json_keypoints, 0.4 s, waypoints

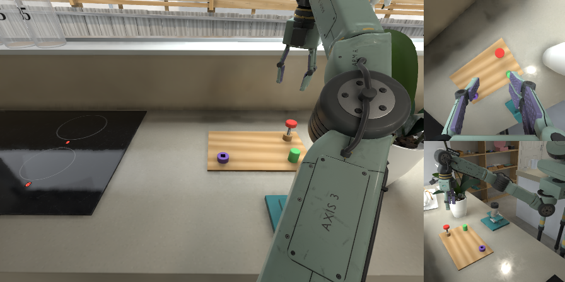R 846 -42 245, 4 0 -100, -34 -94 -1, 60. Base. Head 16 37. Camera 239 24 455, 77 22 -61, 27 -96 0
{"arm": {"points": [840.3, -41.8, 365.2, 859.1, -4.4, 245.9, 832.1, -79.6, 244.8]}, "base": [0.0, 0.0, 0.000], "head": [0.278, 0.651]}

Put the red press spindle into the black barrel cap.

{"arm": {"points": [862.3, -65.2, 329.6, 870.7, -26.7, 209.4, 855.3, -105.1, 209.8]}, "base": [0.0, -0.1, 0.000], "head": [0.277, 0.650]}
